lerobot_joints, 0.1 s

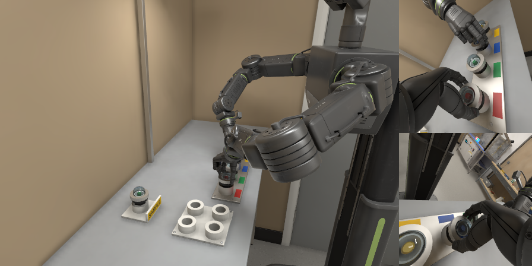R joints 82 45 -112 109 113 -50 -75, 366 -101 68, 0 -2 -100, -53 85 -2, 53, tips 12 7 105, 20 71 106, 5 72 105, -8 34 55, -18 33 49. L joints 72 50 -105 124 43 -42 33, 393 75 67, -1 2 -100, -54 84 2, 53, tips 13 -6 104, 20 -71 106, 5 -71 105, -8 -34 55, -18 -33 50. Torso joints 806. Base. Camera 376 892 547, 13 -92 -37, -99 -14 1
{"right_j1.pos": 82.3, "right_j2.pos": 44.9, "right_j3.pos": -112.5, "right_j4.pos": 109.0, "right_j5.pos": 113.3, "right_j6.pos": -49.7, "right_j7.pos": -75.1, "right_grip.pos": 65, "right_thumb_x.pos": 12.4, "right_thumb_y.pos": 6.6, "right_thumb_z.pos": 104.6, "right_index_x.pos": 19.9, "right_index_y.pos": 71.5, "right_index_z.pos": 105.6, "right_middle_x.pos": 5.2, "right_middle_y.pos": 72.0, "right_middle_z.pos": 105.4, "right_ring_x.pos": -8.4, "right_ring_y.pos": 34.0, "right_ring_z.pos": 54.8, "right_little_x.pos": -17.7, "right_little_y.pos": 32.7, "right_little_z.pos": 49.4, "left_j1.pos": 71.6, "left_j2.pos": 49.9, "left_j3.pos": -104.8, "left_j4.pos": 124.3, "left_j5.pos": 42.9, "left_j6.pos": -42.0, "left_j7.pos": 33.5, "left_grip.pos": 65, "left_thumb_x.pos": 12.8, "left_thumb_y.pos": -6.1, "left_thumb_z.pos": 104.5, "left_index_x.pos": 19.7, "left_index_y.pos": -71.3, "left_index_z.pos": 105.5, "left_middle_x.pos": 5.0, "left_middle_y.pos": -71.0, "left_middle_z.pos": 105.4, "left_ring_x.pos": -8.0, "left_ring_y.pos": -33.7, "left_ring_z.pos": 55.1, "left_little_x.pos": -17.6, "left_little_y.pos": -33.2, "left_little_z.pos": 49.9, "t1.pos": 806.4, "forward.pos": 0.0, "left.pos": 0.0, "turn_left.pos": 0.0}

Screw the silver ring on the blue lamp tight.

{"right_j1.pos": 86.3, "right_j2.pos": 50.7, "right_j3.pos": -119.6, "right_j4.pos": 118.9, "right_j5.pos": 93.9, "right_j6.pos": -30.5, "right_j7.pos": -36.3, "right_grip.pos": 45, "right_thumb_x.pos": 13.9, "right_thumb_y.pos": 22.0, "right_thumb_z.pos": 103.6, "right_index_x.pos": 19.0, "right_index_y.pos": 63.9, "right_index_z.pos": 105.5, "right_middle_x.pos": 5.2, "right_middle_y.pos": 64.9, "right_middle_z.pos": 104.4, "right_ring_x.pos": -8.4, "right_ring_y.pos": 34.0, "right_ring_z.pos": 52.3, "right_little_x.pos": -17.2, "right_little_y.pos": 32.7, "right_little_z.pos": 47.4, "left_j1.pos": 84.4, "left_j2.pos": 45.7, "left_j3.pos": -116.5, "left_j4.pos": 115.2, "left_j5.pos": 84.5, "left_j6.pos": -29.2, "left_j7.pos": -19.2, "left_grip.pos": 46, "left_thumb_x.pos": 12.9, "left_thumb_y.pos": -23.6, "left_thumb_z.pos": 103.4, "left_index_x.pos": 19.7, "left_index_y.pos": -65.1, "left_index_z.pos": 105.6, "left_middle_x.pos": 5.2, "left_middle_y.pos": -63.9, "left_middle_z.pos": 104.3, "left_ring_x.pos": -8.0, "left_ring_y.pos": -33.7, "left_ring_z.pos": 52.6, "left_little_x.pos": -17.6, "left_little_y.pos": -33.2, "left_little_z.pos": 47.9, "t1.pos": 805.7, "forward.pos": -0.1, "left.pos": 0.1, "turn_left.pos": 0.0}
